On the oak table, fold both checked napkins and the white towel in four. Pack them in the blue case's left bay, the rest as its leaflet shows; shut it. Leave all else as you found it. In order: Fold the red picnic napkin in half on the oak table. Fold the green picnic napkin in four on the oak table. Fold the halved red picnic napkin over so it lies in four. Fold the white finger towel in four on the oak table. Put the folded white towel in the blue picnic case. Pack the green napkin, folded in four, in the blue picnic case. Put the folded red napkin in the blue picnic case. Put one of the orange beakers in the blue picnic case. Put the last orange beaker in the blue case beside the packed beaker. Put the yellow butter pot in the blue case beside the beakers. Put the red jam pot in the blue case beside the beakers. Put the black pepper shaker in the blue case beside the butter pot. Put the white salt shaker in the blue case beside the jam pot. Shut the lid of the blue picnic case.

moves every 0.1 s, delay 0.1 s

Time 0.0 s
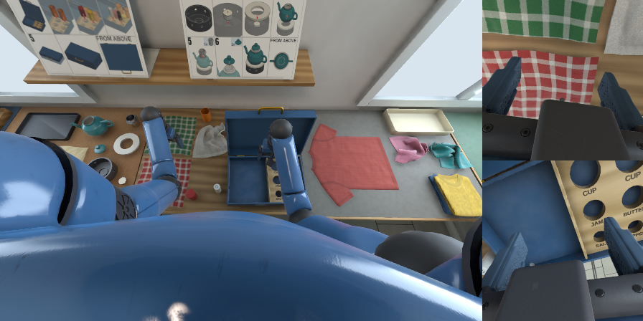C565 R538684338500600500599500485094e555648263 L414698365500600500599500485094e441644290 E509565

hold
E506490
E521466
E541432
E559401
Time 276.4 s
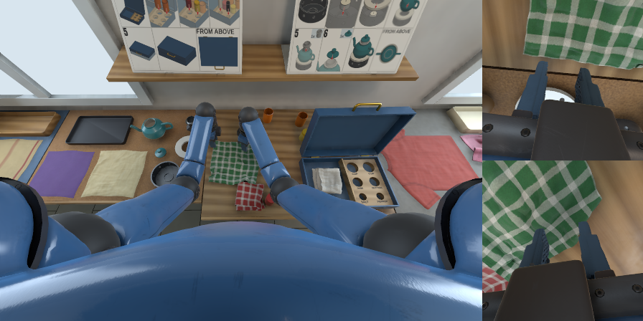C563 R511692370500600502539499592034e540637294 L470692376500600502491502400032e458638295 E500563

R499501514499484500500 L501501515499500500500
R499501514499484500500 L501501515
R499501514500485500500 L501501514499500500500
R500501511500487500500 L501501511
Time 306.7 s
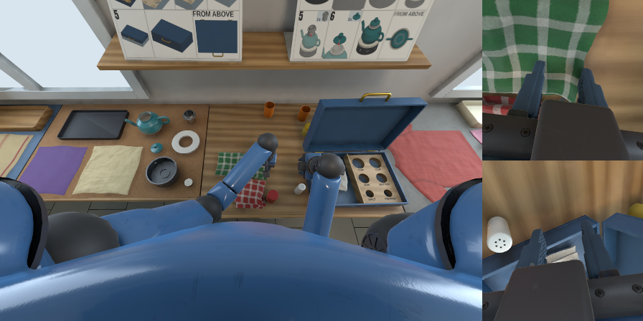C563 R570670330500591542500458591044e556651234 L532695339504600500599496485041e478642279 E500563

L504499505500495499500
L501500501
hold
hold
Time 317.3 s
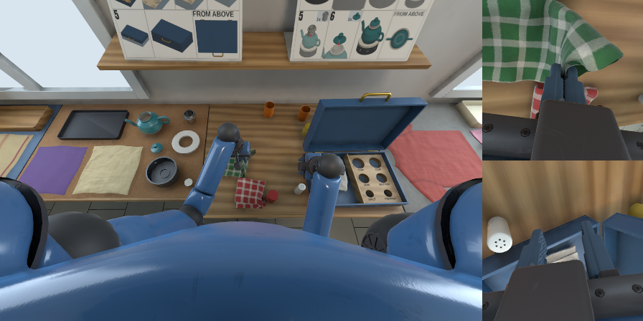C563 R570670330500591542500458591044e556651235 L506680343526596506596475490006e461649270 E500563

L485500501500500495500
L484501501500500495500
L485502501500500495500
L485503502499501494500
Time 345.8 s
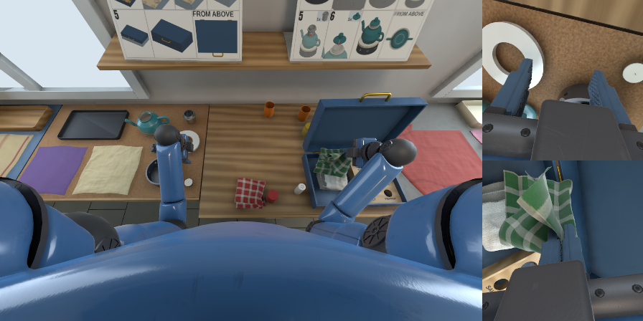C563 R611654338499587549500451587006e570650261 L445675348501597524500524403069e450651261 E500563

R502500499499500499500
hold
hold
hold
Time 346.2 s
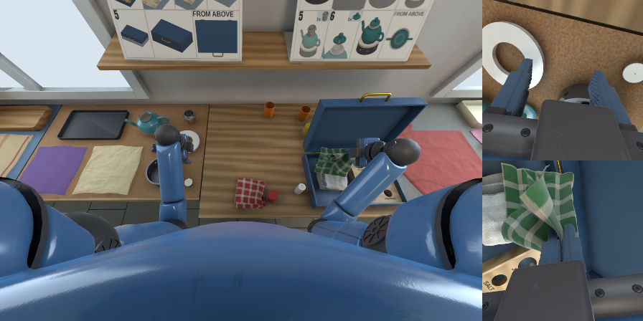C563 R612654338500588548500452588006e571650261 L445675348501597524500524403069e450651261 E500563

hold
hold
hold
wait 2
L509499499501500498503
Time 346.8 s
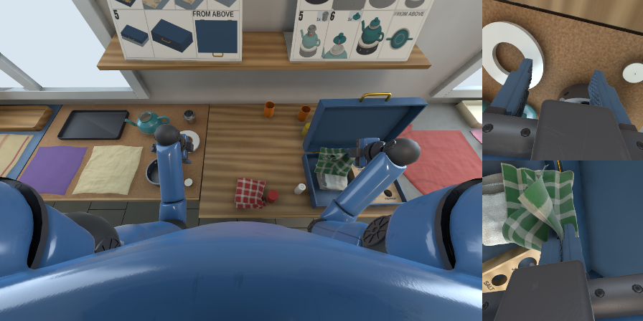C563 R612654338500588548500452588006e570650261 L445675348501597524500524403069e450651261 E500563

L519497498502500496507
R500500500 L531495497503501493500
L539494496503501491511
L542493496503501490500
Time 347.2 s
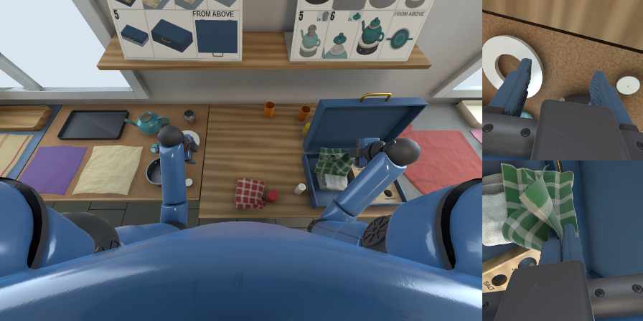C563 R612654338500588548500452588006e570650261 L455674347508596527501527404080e451652258 E500563

L542493496504501490504
L542494495504501490500
L542495495504502490503
L543495495504502490500
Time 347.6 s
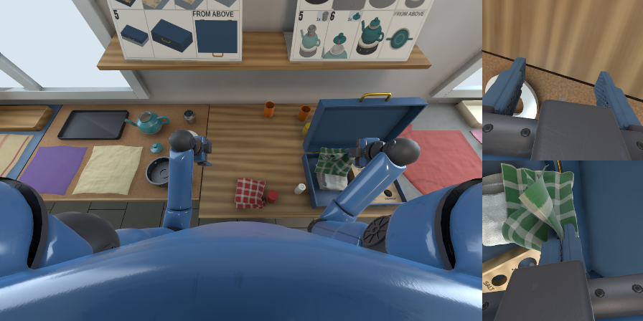C563 R612654338500588548500452588006e570650261 L476671345524591533504533406087e452652254 E500563

L543495494503501490503
L542495494503501490500
L542495495502502490500
L542496494500502491500
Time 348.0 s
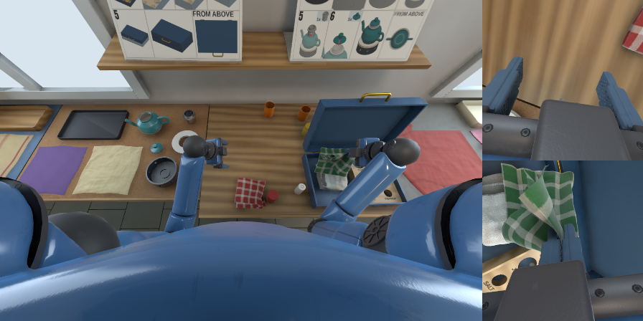C563 R612654338500588548500452588006e570650261 L492669343536586536507536407090e452652252 E500563

L542496494499502491500
L542496493499502491500
L542497493499502491500
L542497493499502491500
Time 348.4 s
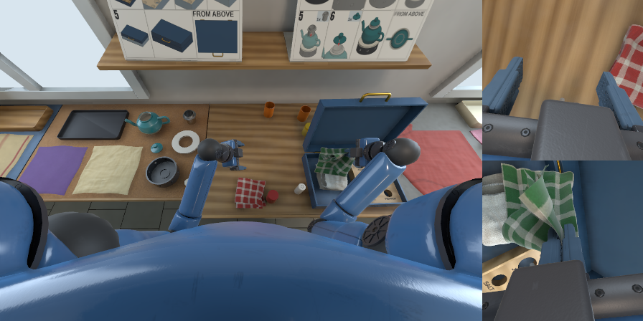C563 R612654338500588548500452588006e570650261 L513667339549580534509534406090e453652253 E500563

L542497492499502491503
L542496492499502491500
L541497492499502491500
L541497491499503491500
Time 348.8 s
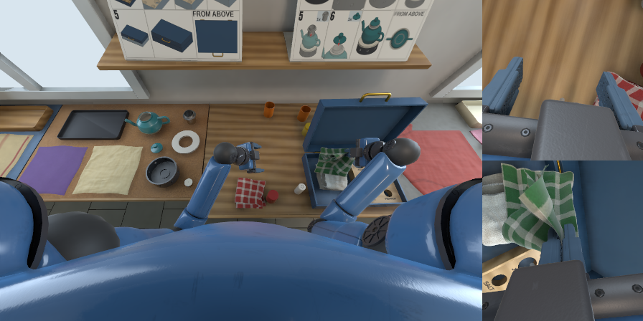C563 R612654338500588548500452588006e570650261 L530666337559575531511531406093e456652255 E500563

L540498491499503491500
L533498493499501493500
L523498495500501495500
L512499497500501497500
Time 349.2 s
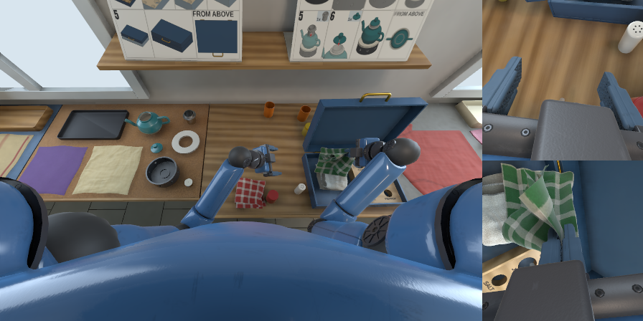C563 R612654338500588548500452588006e570650261 L545665333568568528512528405093e459651257 E500563

hold
hold
hold
hold
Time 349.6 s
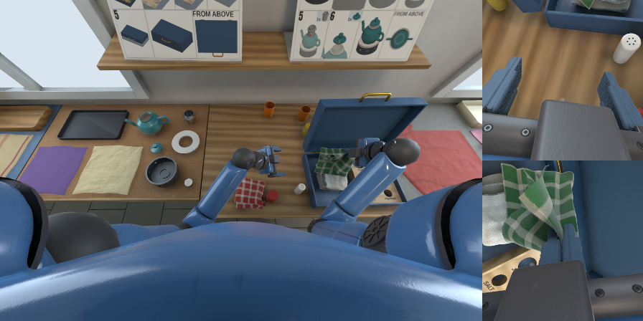C563 R612654338500588548500452588006e570650261 L547665333569567528511528405093e459651257 E500563

R500499500
R500494500e500495500 L500495500e500495500
R500486500e500487499 L500487500e500487500
R500479500e500481500 L500479500e500481500
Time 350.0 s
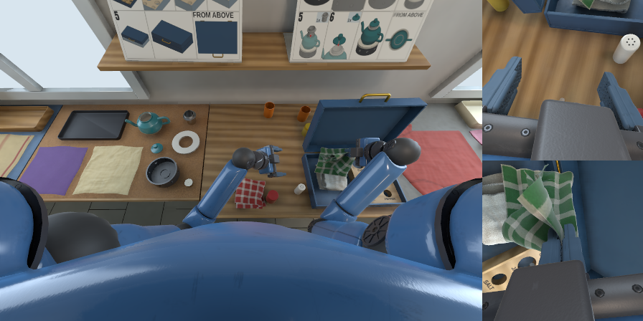C563 R612653338500588548500452588006e570650261 L547665333569567528511528405093e459651257 E500563

R500476499e501479501 L500475499e500479500
R500475499e502479501 L500475499e500479501
R500478500e501479500 L500478500e500479500
R500485500e498480497 L500484500e499479499
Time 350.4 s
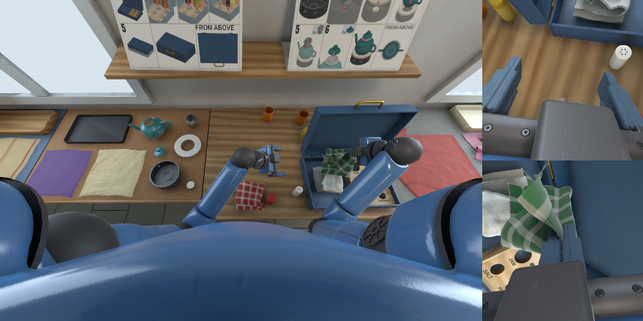C563 R612652338500588548500452588006e571650262 L547664333569567528511528405093e459651258 E500563

R500493500e497488496 Le498488498
hold
R499500500
hold
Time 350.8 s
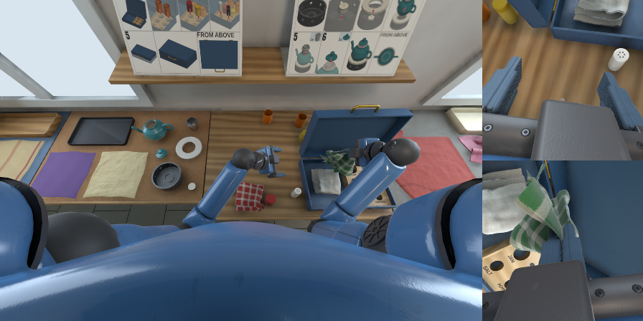C563 R612654338500588548500452588006e570650261 L547666333569567528511528405093e459651257 E500563

hold
hold
R500499498500503502500
R501499497500506504500
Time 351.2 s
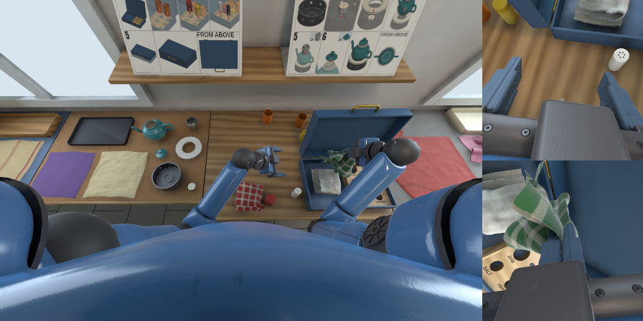C563 R612654337500588548502452588006e570650261 L547666333569567528511528405093e459651257 E500563

R500500495500510505500
R500500494500512507500
R500500494500513507500
R500499494500514507500
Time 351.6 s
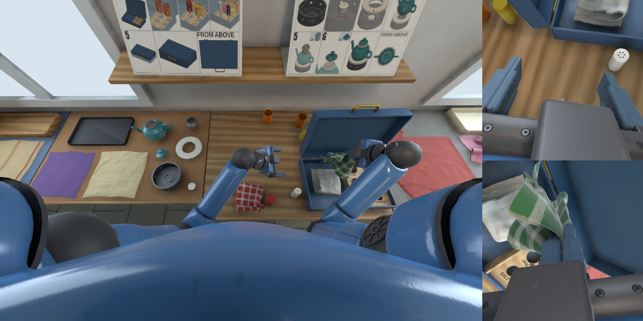C563 R612654335500588548521453586006e570651260 L547666333569567528511528405093e459651257 E500563

R500499494500514508500
R500499495499513508500
R500500496499513507500
R500500496500514507500
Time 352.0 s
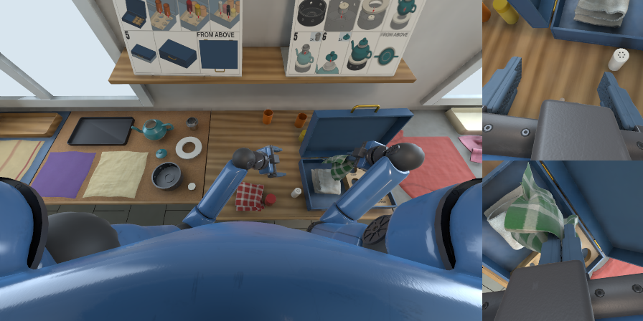C563 R612654333500588547543457579006e569651259 L547666333569567528511528405093e459651257 E500563

R500500497500514507500
R500500498500513507500
R500500498500513508500
R500499498500513508500
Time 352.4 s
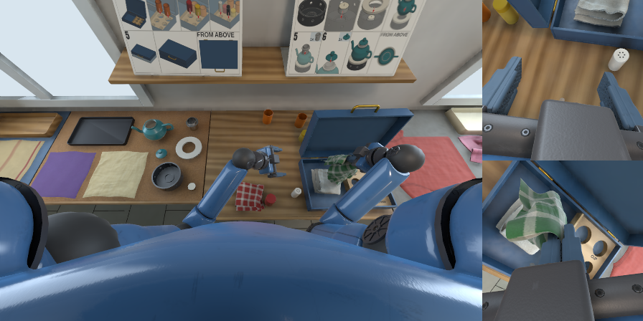C563 R612654332500588548563463568006e569651258 L547666333569567528511528405093e459651257 E500563

R500499498500513507500
R500500498500514507500
R500500498500514507500
R500499499500513507500
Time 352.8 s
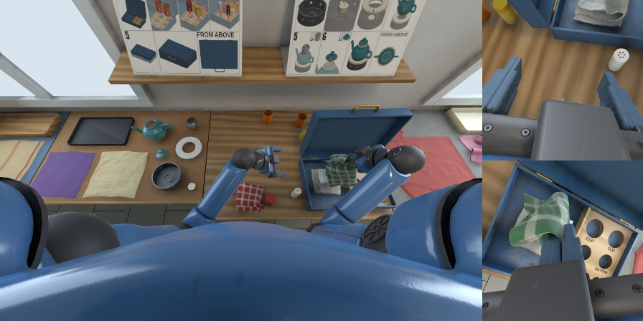C563 R612654331500588548581472551006e569651258 L547666333569567528511528405093e459651257 E500563

R500499499500513507500
R500500499500514507500
R500500499500514508500
R500500499500513508500
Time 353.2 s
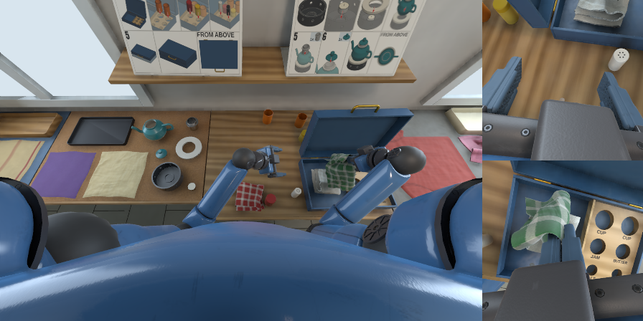C563 R612654331500588548592481535006e568651257 L547666333569567528511528405093e459651257 E500563

R500499499500513507500
R499500498500514507500
R499500499500514507500
R500499499500513507500
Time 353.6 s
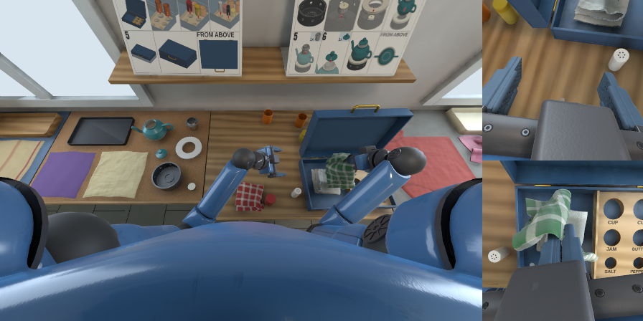C563 R612654330500588547599493513006e568651257 L547666333569567528511528405093e459651257 E500563

R500499499500513507500
R501500499500513508500
R500500499500513508500
R500499499500514507500
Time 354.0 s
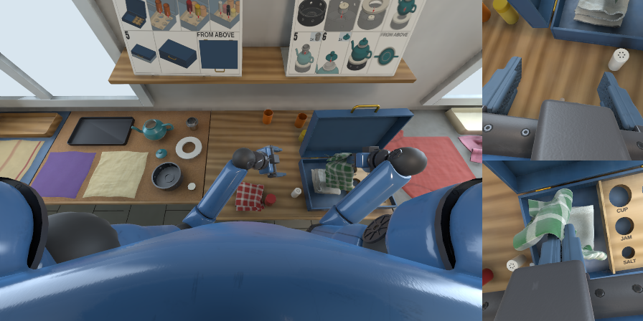C563 R612654330499588547600503495006e568651257 L547666333569567528511528405093e459651257 E500563

R499499499501514507500
R500500499501513508500
R500500499501513508500
R500499500500513507500
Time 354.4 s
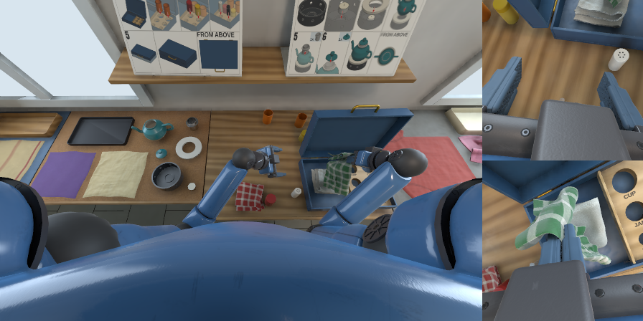C563 R612654330499587549596515475006e568651256 L547665333569567528511528405093e459651257 E500563

R500500499500513507500
R500500499501513508500
R500500499501513508500
R500499499500514507500
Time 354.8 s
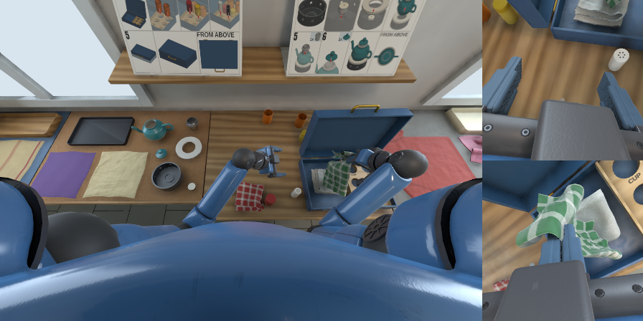C563 R612654329499587549585527454006e568651256 L547666333569567528511528405093e459651257 E500563

R499499499500514507500
R499500499501513507500
R500500499501513508500
R500500499501513508500
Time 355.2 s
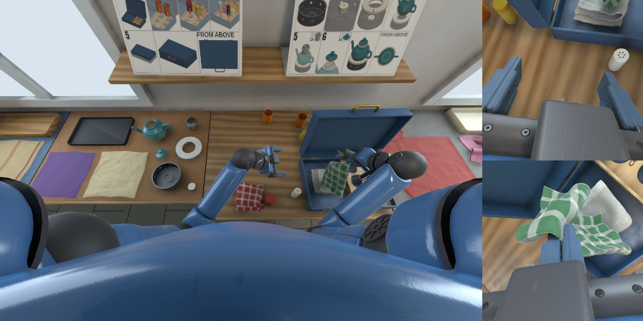C563 R612654329500587550572535440006e567651255 L547666333569567528511528405093e459651257 E500563

R500500499501513508500
R500500499501513508500
R500501499502513508500
R500502499502513508500
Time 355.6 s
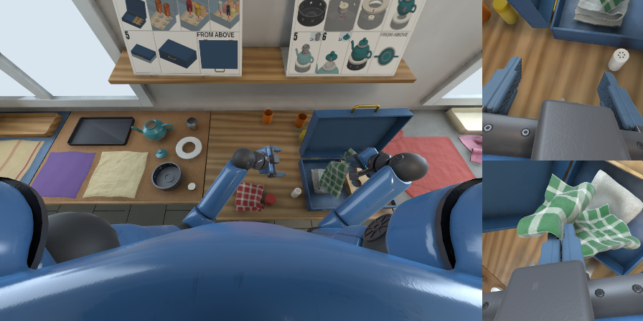C563 R612654329499586552554544428006e566652254 L547666333569567528511528405093e459651257 E500563

R500502499502513508500
R500503499502513508500
R500503499502513508500
R500504498502512508500
